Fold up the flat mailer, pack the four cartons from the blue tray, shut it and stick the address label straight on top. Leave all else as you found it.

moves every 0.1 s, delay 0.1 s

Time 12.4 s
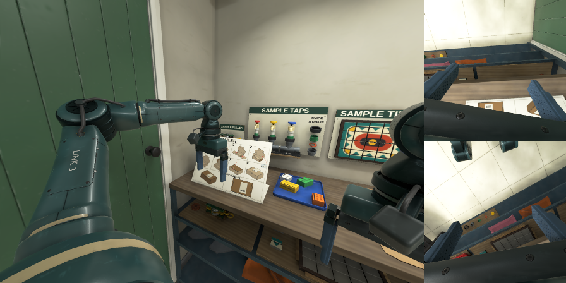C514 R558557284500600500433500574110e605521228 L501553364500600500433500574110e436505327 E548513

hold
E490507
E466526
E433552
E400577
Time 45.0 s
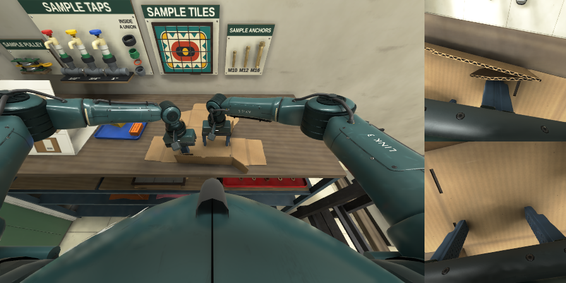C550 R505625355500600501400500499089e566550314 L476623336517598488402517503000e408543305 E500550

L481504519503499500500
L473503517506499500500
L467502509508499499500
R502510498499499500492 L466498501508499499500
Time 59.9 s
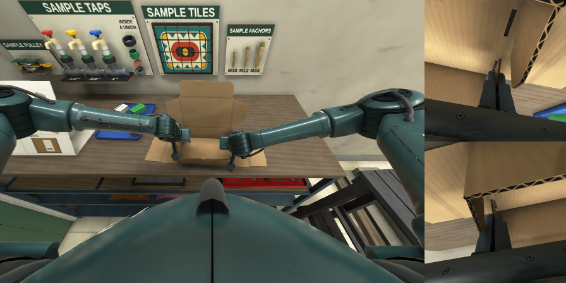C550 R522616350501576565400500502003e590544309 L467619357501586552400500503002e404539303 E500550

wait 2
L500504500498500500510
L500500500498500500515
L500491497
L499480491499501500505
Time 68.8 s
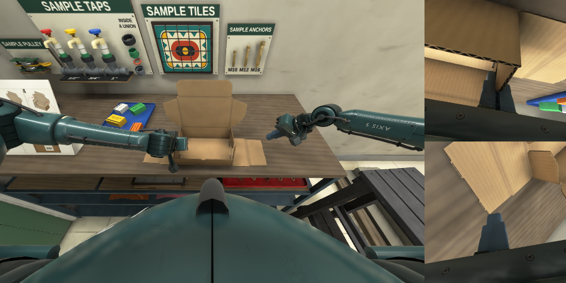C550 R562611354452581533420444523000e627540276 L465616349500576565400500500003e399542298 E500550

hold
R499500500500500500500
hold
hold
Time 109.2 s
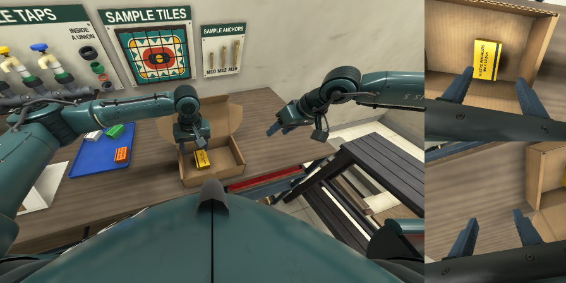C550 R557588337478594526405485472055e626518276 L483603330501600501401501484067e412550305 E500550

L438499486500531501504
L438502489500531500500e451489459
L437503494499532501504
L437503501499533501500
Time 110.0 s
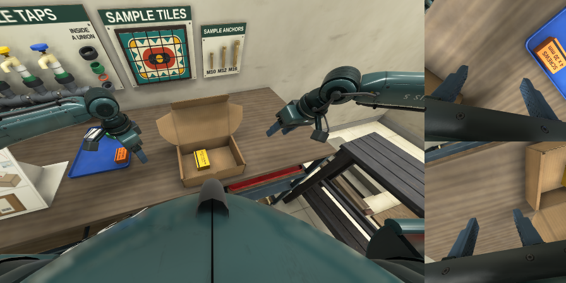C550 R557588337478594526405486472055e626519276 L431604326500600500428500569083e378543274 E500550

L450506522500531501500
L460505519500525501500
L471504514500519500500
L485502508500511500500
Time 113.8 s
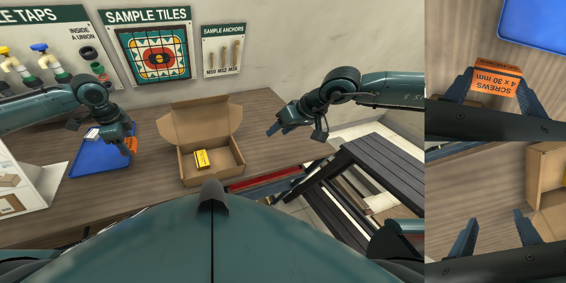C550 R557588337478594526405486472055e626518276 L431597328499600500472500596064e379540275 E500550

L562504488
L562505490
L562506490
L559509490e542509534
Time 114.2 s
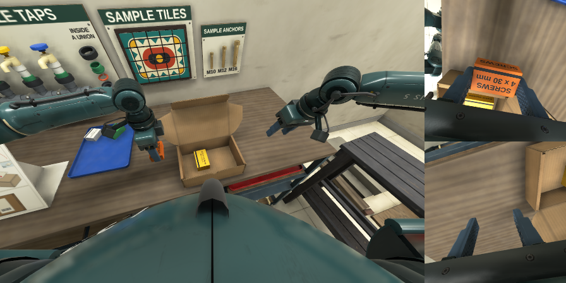C550 R557587337478594526405486472055e626518276 L457598324499600500472500596064e390543291 E500550

L549522491500500499500e536512525
L537536493
L520543496
L507543499
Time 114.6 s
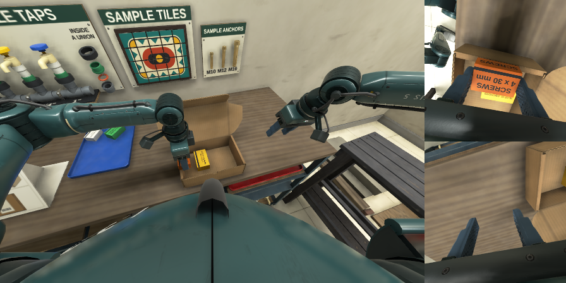C550 R557587337478594526405486472055e626518276 L478606320500600500472500596065e406549302 E500550

L499535500
L498523500500500500512
L498511500500500500500
L498504500
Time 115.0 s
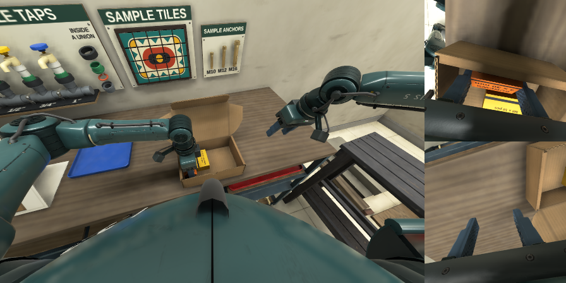C550 R557587337478594526405486472055e626518276 L480621320500600500472500596064e409556301 E500550

hold
L500500500
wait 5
L501500500
hold
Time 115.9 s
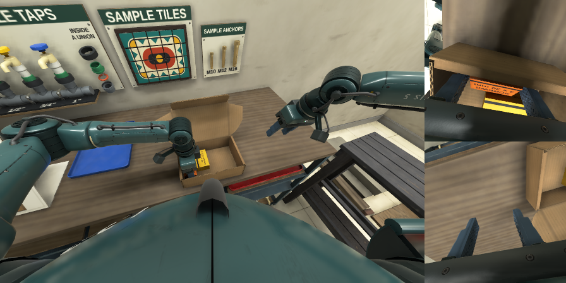C550 R557587337478594526405486472055e626518276 L480622320500600500472500596077e408557301 E500550

hold
hold
L500484500
L498468501500499500500
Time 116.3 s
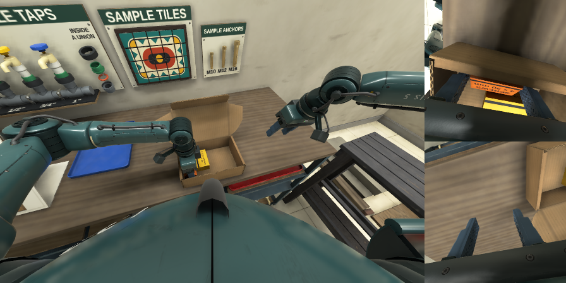C550 R557587337478594526405486472055e626518276 L480622320500600500472500596077e409557301 E500550

L491454503501493500500e488476500
L481452504501485500504e481474495
L467463508502474500500e472480486
L456479510503465500504e465488477
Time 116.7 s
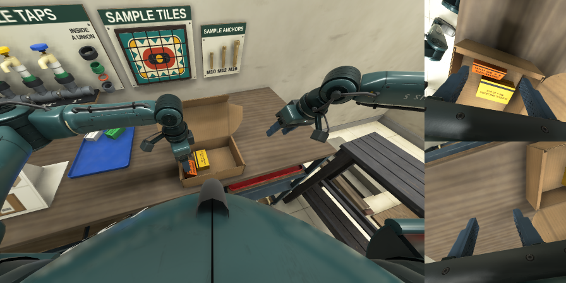C550 R557587337478594526405486472055e626518276 L475603321500600502458499591081e404548301 E500550

L450489512503461500500
L449492512503460500500
L449494514503460500500
L448495516504460500505
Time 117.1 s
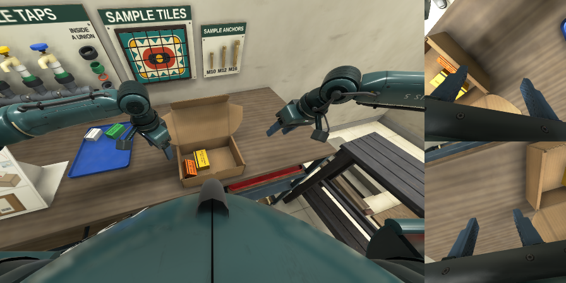C550 R557587337478594526405486472055e626518276 L454598326498600506415495553084e390544290 E500550

L448497520504460500500
L448499523503460500503
L447502528503460500500e490494486
L446505532504460501500
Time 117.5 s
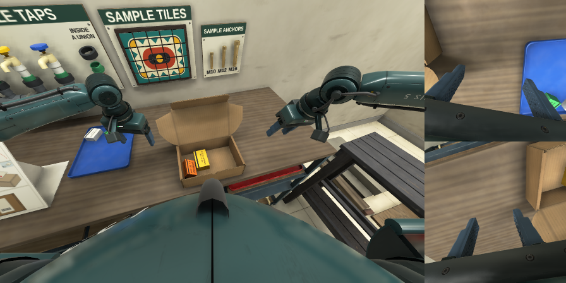C550 R557587337478594526405486472055e626518276 L432596334494599509400494497092e381543279 E500550

L446508537504461501500
L447511541504463500505
L447513543504463500500
L448513543504463500500
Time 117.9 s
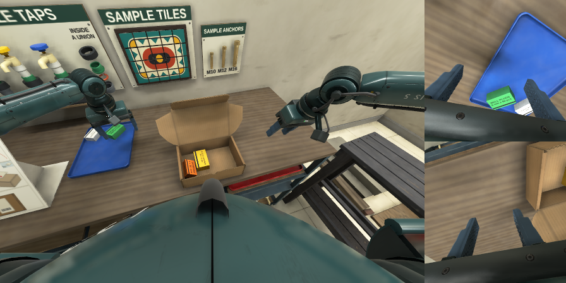C550 R557587337478594526405486472055e626518276 L409600350489599509418496443097e380543278 E500550

L451512541504465501500
L455511538503468501503
L463509531503474501500
L473506524503480501500
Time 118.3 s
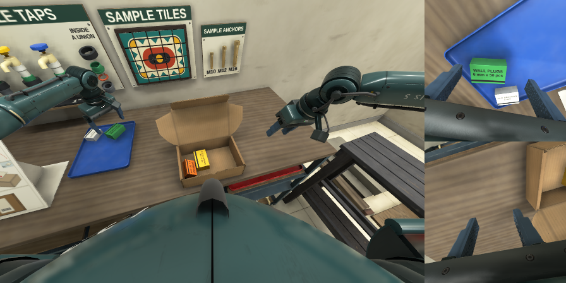C550 R557587337478594526405486472055e626518276 L388605366485599505456498410100e387546287 E500550

L486503514502489501500
hold
hold
hold
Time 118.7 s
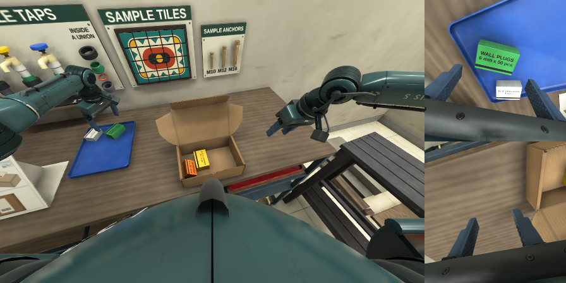C550 R557587337478594526405486472055e626518276 L383606370483598505469500405100e393546293 E500550

L501510500500501500500
L502520500e503505502
L502526500
L502525501500501500496
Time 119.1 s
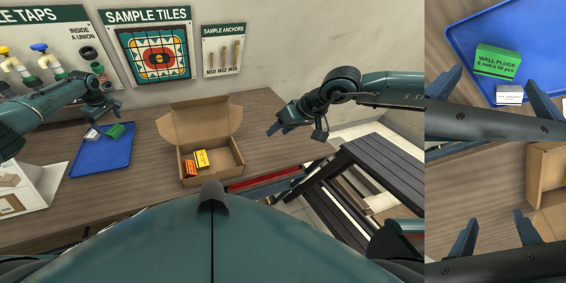C550 R557587337478594526405486472055e626518276 L383612371483598505469500405100e394548293 E500550

L501521500
L500515500500500500496
L500510500
L500506500500500500496
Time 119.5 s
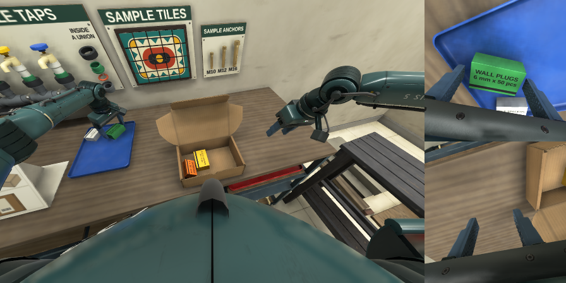C550 R557587337478594526405486472055e626518276 L383620371483598505468500405092e396551294 E500550

L500503500
L500503500500500500496
hold
L500501500500500500496
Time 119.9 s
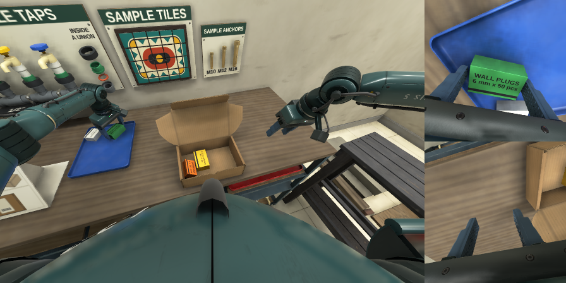C550 R557587337478594526405486472055e626518276 L383621371483598505468500405084e397552294 E500550

hold
L500500500500500500496
hold
L500500500500500500496
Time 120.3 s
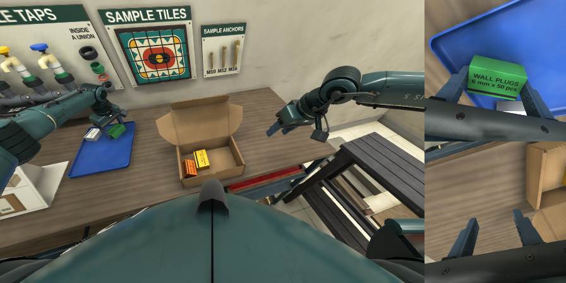C550 R557587337478594526405486472055e626518276 L383622371483598505468500405075e397552294 E500550

hold
L500500500500500500496
L500497500
L500485500500500500496
L501470499501500500505
L510460492500502500500
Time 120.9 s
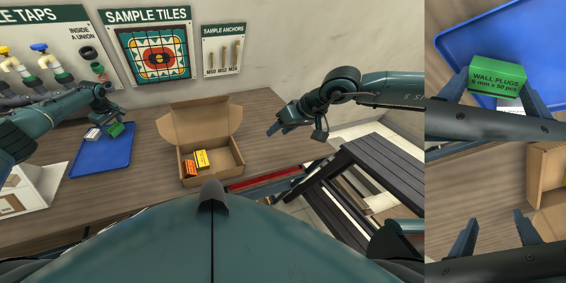C550 R557587337478594526405486472055e626518276 L383617371483598505468500405074e396551294 E500550

L521457484500504499500
L535469473500507499500e476487478
L546485464500509500500e478491477
L553495459499510500500
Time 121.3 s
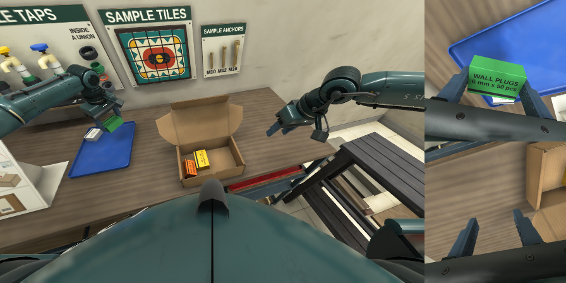C550 R557587337478594526405486472055e626518276 L394603363484598508461501408074e387545287 E500550

L554496458499510499500
L553497458499510499500
L553497459499510499500
L554497459499510499500
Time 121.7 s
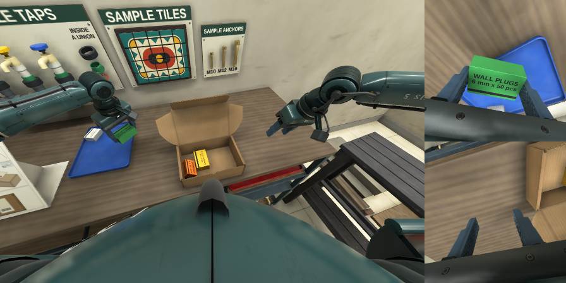C550 R557587337478594526405486472055e626518276 L416601346485598510448500415074e382544280 E500550

L554496459499510499500e504501505
L555496461499511500500e508500512
L557497465500511500500e515502520
L561498470500513499500
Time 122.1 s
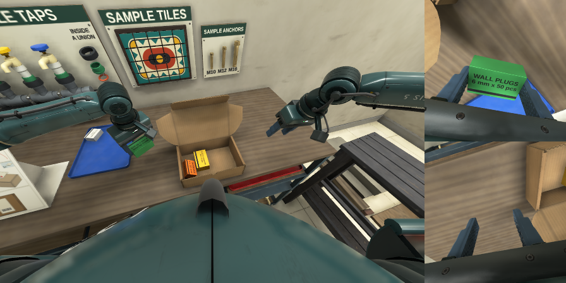C550 R557588337478594526405486472055e626518276 L439599329486598512435500424074e383545281 E500550

L563498477499514499500
L565499484499515500500
L566500491500515500500e550506539
L567501497500516499500e554504535
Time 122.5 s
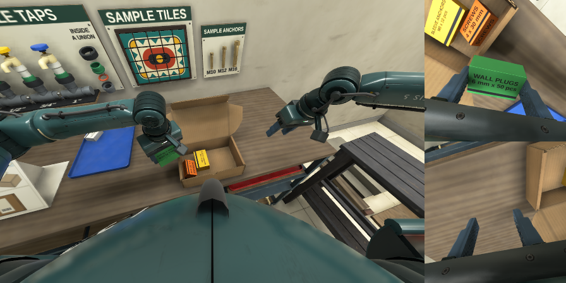C550 R557588337478594526405486472055e626518276 L466599321489598514421500439074e396548295 E500550

L567501501500517499500e557503530
L567501503500517500500e558503525
L565504503500516500500e558503519
L558516502500514499500e552507511
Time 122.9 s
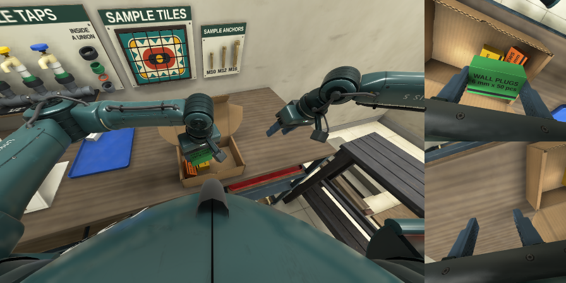C550 R557588337478594526405486472055e626518276 L494599322492598516409499459074e421550309 E500550

L548529501500512499500
L528540501500508499500
L510544501
L500537501
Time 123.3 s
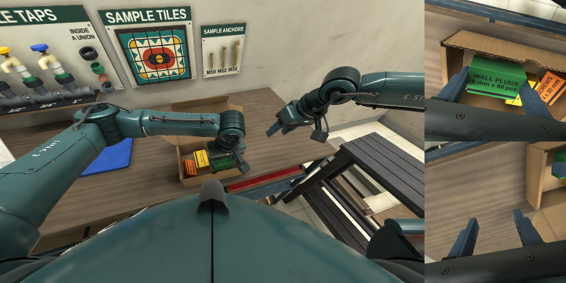C550 R557588337478594526405486472055e625518276 L511613322495599516404499473074e438555311 E500550

L499525500501500500513
L500513500
L500505500500500500500
hold
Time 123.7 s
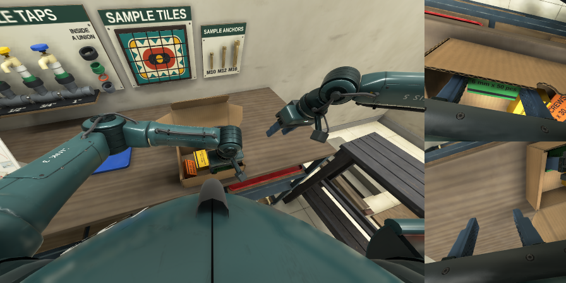C550 R557588337478594526405486472055e626519276 L511622322495598517404500473074e439561310 E500550

hold
hold
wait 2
L500485500
L498470500e497482506
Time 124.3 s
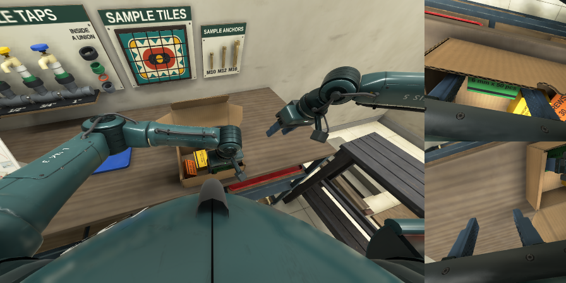C550 R557588337478594526405486472055e626519276 L511622322495598517404500473087e439561310 E500550

L492457501
L482454502500501500497
L464467504500502501500
L446485507500503502500
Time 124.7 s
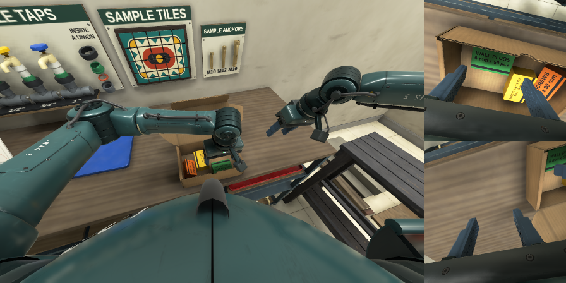C550 R557587337478594526405486472055e626518276 L507606323496598517404500474087e435552312 E500550

L436497508499504502500
L435500507499504502500e440492478
L436501506500504502500e443490473
L436501507500504502497
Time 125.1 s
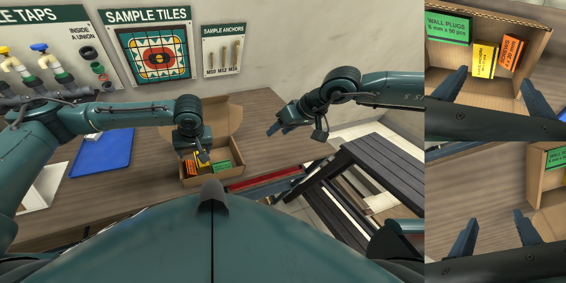C550 R557587337478594526405486472055e626518276 L482602325495598517402498479084e412549305 E500550

L436501508500504502500
L436501508499504502500
L436501510500504502500
L436501512500504502500
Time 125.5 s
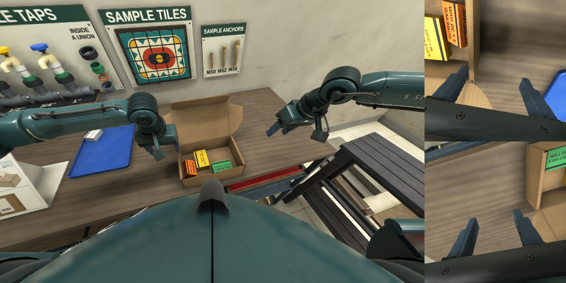C550 R557588337478594526405485472055e626518276 L455602328494598517401496485081e390545290 E500550

L437502515500504502500
L438503518500504502496e480492469
L439503522500504502500e485491475
L440503525500504503497
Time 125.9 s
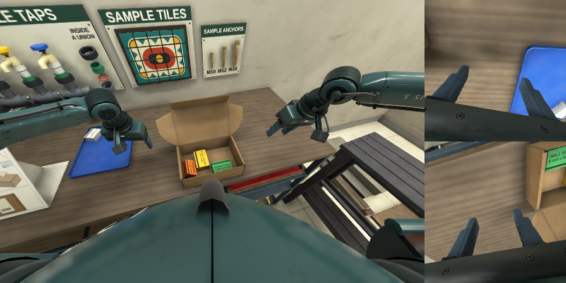C550 R557588337478594526405486472055e626518276 L429603334493598517401494491078e378542274 E500550

L441504527500504503500
L442505528500504502500
L442504528500504502500
L442504528500504502500
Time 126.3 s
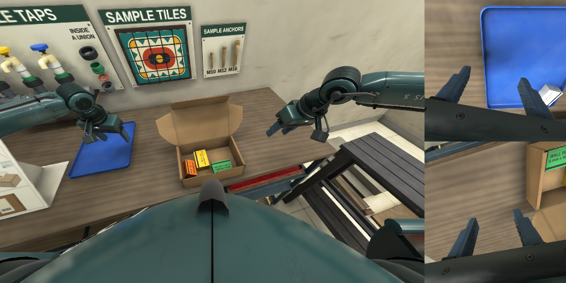C550 R557588337478594526405486472055e626518276 L403604345491598517400492497075e375541268 E500550

L443504528500504502500
L443504528500504502497
L446504528500504502500e512502522
L451504525500503502496e514501524
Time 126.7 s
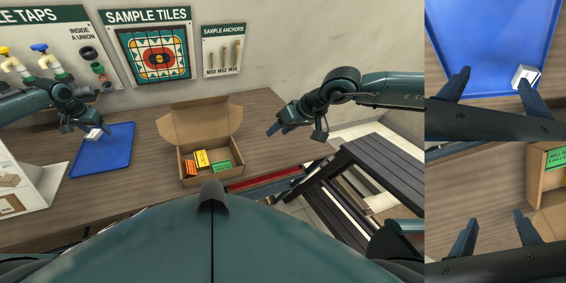C550 R557588337478594526405486472055e626518276 L378606356491598518401490502075e377542272 E500550

L460502521500503502500
L470501516
L485500509
hold
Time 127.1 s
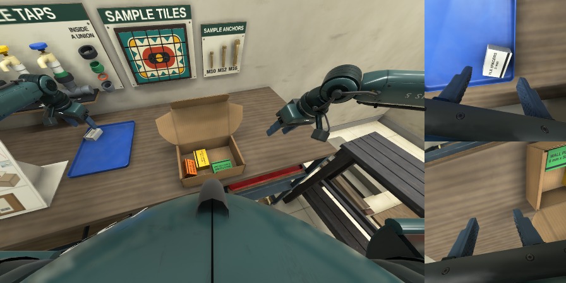C550 R557587337478594526405486472055e626518276 L360606364490598518401489506071e383543282 E500550

L501501501
hold
hold
hold
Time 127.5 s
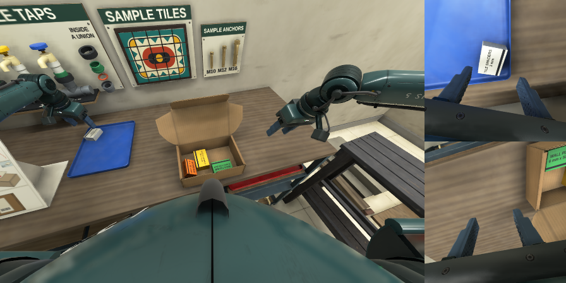C550 R557587337478594526405486472055e626518276 L359607365489598518401488506071e384543283 E500550

hold
L501508502500501500497
L502517503
L502523502
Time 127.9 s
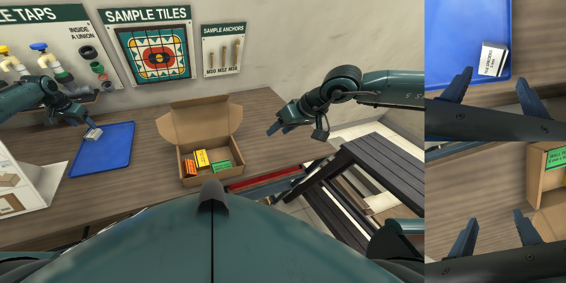C550 R557587337478594526405486472055e626518276 L360609365489598518401488507068e384543284 E500550

L501522501500500500496
L501519501
L500514500500500500496
L500509500
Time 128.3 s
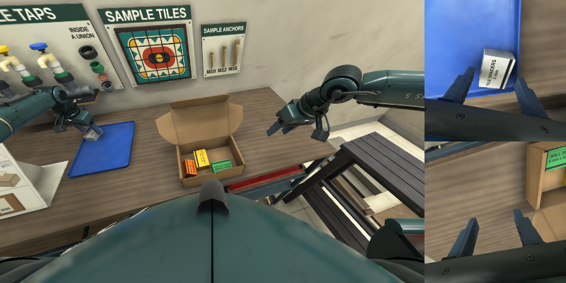C550 R557587337478594526405486472055e626518276 L360618366489598518401488507060e387548286 E500550

L500506500500500500496
L500504500
L500503500500500500496
hold
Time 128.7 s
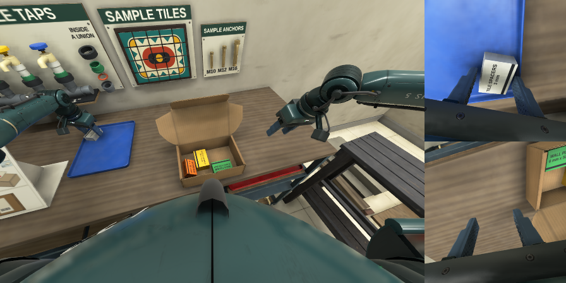C550 R557587337478594526405486472055e626518276 L360620366489598518401488507052e388549286 E500550

L500500500500500500496
hold
L500500500500500500496
hold
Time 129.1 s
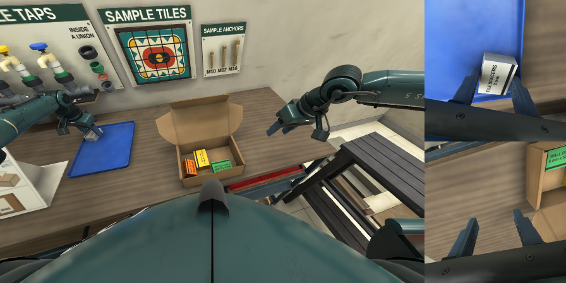C550 R557587337478594526405486472055e626518276 L360620366489598518401488507046e388549286 E500550

L500500500500500500496
hold
L500500500500500500496
L499497500500500500505
L499485500
L502470499
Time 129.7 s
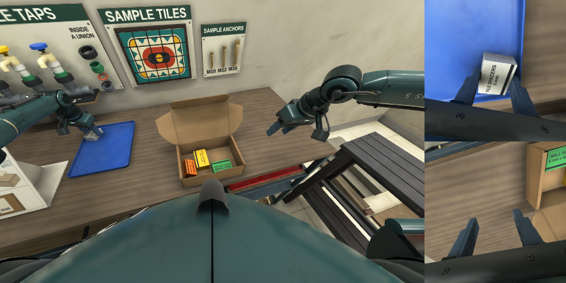C550 R557587337478594526405486472055e626518276 L360620366490598518401488507045e388549286 E500550

L512459494500499500500
L525458487500498500500e480478477
L541471478500498499500e479483472
L553487472500497498500e482490472
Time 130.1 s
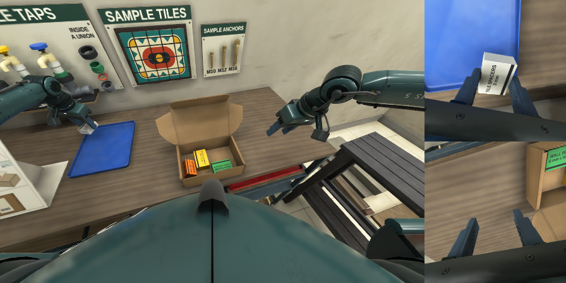C550 R557587337478594526405486472055e626518276 L365605363489598518401488506045e382543280 E500550

L559497468500496498500e486496476
L561497469500496497500e491498483
L561498468500497497500e494498488
L560497468500497498500
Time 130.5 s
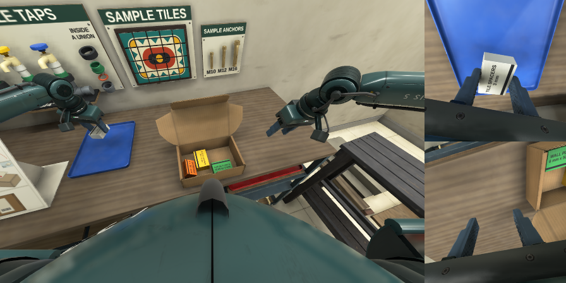C550 R557587337478594526405486472055e626518276 L388601351490598518401489501045e375540269 E500550

L560497468499496498500
L561498469499496498500
L561498469499496498500
L561497469500496498500
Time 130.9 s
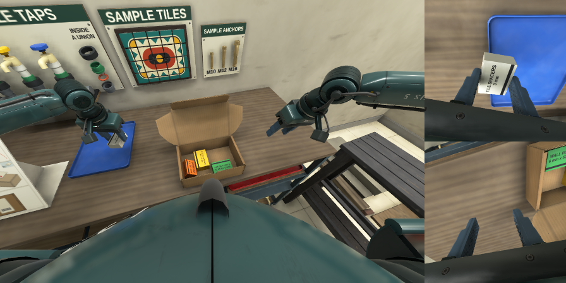C550 R557587337478594526405486472055e626518276 L413600339491598518400491496045e375540268 E500550

L561497471500496498500e513502524
L563498474499497498500e520503533
L564498481499496497500e528504540
L566499489500496497500
